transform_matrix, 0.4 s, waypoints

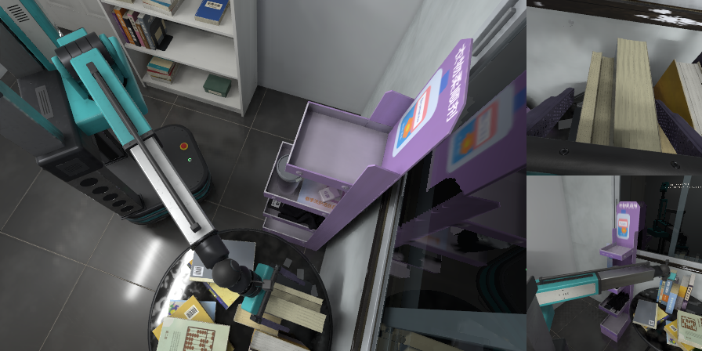R 322 -965 898, 49 -56 -67, -75 -67 1, 128. Camera 238 -911 1904, 17 33 -93, 90 -44 1
matrix: 0.451 -0.746 0.490 0.322 -0.492 -0.666 -0.561 -0.965 0.745 0.012 -0.667 0.898; gripper: 0.128

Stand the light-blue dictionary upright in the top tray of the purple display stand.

matrix: 0.444 -0.752 0.488 0.313 -0.505 -0.659 -0.557 -0.957 0.740 0.001 -0.672 0.916
